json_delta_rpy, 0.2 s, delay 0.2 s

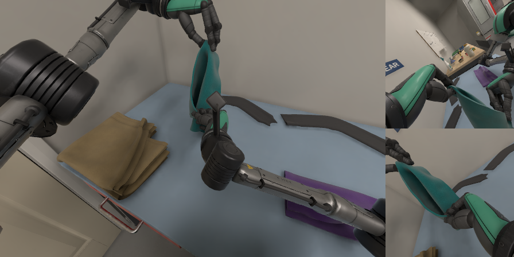R 533 54 961, 66 70 -28, 70 -71 -11, 0, tips 16 40 125, 22 51 126, 4 49 126, -13 47 122, -28 49 109. L 603 26 1124, -14 -51 -85, 22 82 -53, 0, tips 18 -39 125, 21 -52 126, 8 -49 125, -12 -47 122, -28 -49 109. Base. Head 8 30. Camera 184 13 1222, 73 12 -67, 14 -99 -3

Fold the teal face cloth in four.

{"right": {"position": {"x": -4.0, "y": -12.3, "z": 2.3}, "rotation": {"roll": -4.2, "pitch": 0.7, "yaw": 1.2}}, "left": {"position": {"x": -0.4, "y": 0.6, "z": 2.6}, "rotation": {"roll": 0.3, "pitch": -0.2, "yaw": 4.1}}}
